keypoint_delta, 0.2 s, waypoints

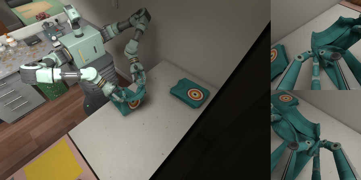R -112 709 486, 71 64 -30, -53 21 -82, 1, tips 0 -11 143, 5 5 141, -5 5 141. L 4 706 594, 27 64 -72, -85 -20 -49, 0, tips 0 11 147, 3 -5 146, -6 -3 147. Base. Camera 901, -4 78 62, 100 6 0

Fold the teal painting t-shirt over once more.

R514500484512496516491504484t500523484i476484478m522485479 L514500485463491477538509521t500467477i465523463m537520464 B485500501
